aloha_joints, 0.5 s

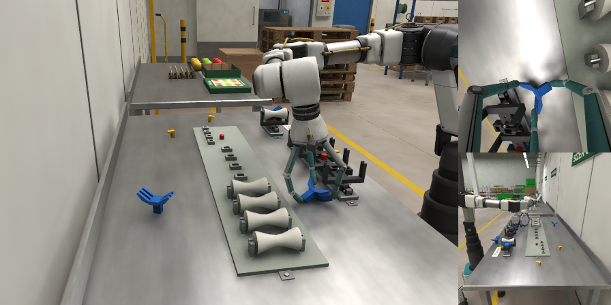R joints 88 29 -86 77 -85 97 -63, 546 -72 22, -24 4 -97, 35 -93 -12, 77, tips 0 -45 199, 39 22 199, -39 22 199. Torso joints 292. Base. Camera 1168 483 438, -51 -78 -37, -84 55 2
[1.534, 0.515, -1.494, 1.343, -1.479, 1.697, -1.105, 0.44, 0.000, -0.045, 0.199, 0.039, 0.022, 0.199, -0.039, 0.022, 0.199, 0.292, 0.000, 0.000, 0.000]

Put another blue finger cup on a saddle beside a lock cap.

[1.541, 0.458, -1.494, 1.263, -1.479, 1.703, -1.127, 0.32, 0.000, -0.035, 0.198, 0.026, 0.015, 0.197, -0.027, 0.016, 0.198, 0.292, 0.000, 0.000, 0.000]
